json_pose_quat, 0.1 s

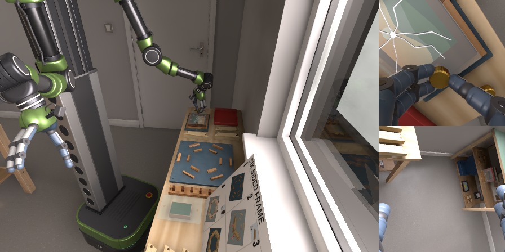R 347 -473 362, 53 -50 -68, 8 -77 63, 126, tips 0 -75 146, 12 74 147, -12 74 147. L 384 482 57, 1 1 -100, -87 49 -1, 14, tips 0 16 144, 12 -17 146, -12 -15 145. Base. Camera 835 -691 722, -34 77 -53, 91 41 0
{"right": {"position": [0.347, -0.473, 0.362], "rotation": [0.313, 0.908, 0.130, 0.248], "gripper": 0.126, "thumb": [0.000, -0.075, 0.146], "index": [0.012, 0.074, 0.147], "middle": [-0.012, 0.074, 0.147]}, "left": {"position": [0.384, 0.482, 0.057], "rotation": [0.006, -0.506, 0.863, 0.000], "gripper": 0.014, "thumb": [0.000, 0.016, 0.144], "index": [0.012, -0.017, 0.146], "middle": [-0.012, -0.015, 0.145]}, "base": [0.000, 0.000, 0.000]}

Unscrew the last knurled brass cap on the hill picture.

{"left": {"position": [0.384, 0.481, 0.058], "rotation": [0.001, -0.756, 0.654, 0.001], "gripper": 0.000, "thumb": [0.000, -0.003, 0.136], "index": [0.012, -0.002, 0.140], "middle": [-0.012, -0.001, 0.140]}}
